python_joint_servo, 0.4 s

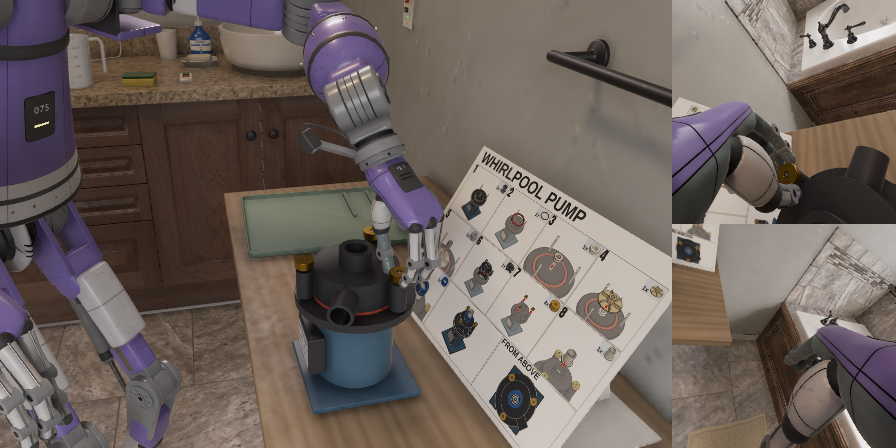R joints 17 27 25 130 36 -94 1, 392 -344 222, 0 0 -100, 100 0 0, 96, tips 15 -12 123, 21 106 124, 4 106 125, -13 107 122. L joints 102 28 -98 82 58 -47 46, 610 43 202, 0 0 -100, -92 39 0, 21, tips 15 -28 125, 24 -64 125, 7 -63 125, -10 -40 66. Torso joints 469. Base. Camera 828 -572 596, -40 80 -45, 89 45 1
right.servo_j([0.289, 0.475, 0.431, 2.277, 0.631, -1.648, 0.014])
right.gripper.move(0.096)
right.move_thumb(0.015, -0.012, 0.123)
right.move_index(0.021, 0.106, 0.124)
right.move_middle(0.004, 0.106, 0.125)
right.move_ring(-0.013, 0.107, 0.122)
left.servo_j([1.788, 0.480, -1.719, 1.424, 1.010, -0.821, 0.797])
left.gripper.move(0.021)
left.move_thumb(0.015, -0.028, 0.125)
left.move_index(0.024, -0.064, 0.125)
left.move_middle(0.007, -0.063, 0.125)
left.move_ring(-0.010, -0.040, 0.066)
torso.move(0.469)
base.move(0.000, 0.000, 0.000)

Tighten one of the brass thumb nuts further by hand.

right.servo_j([0.289, 0.475, 0.432, 2.276, 0.632, -1.648, 0.013])
left.servo_j([1.783, 0.492, -1.700, 1.331, 1.337, -0.707, 0.237])
left.gripper.move(0.000)
left.move_thumb(0.019, -0.062, 0.109)
left.move_index(0.022, -0.048, 0.119)
left.move_middle(0.005, -0.047, 0.117)
left.move_ring(-0.010, -0.041, 0.061)
